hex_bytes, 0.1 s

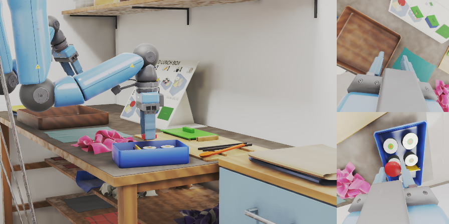R -60 266 1564, 1 100 1, 26 0 -97, 44. L -369 129 2178, 35 85 40, 75 0 -66, 50. Base. Camera 344, 0 13 99, 100 1 0

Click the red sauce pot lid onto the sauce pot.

7208678038008008009E3800800800800800800769800800800
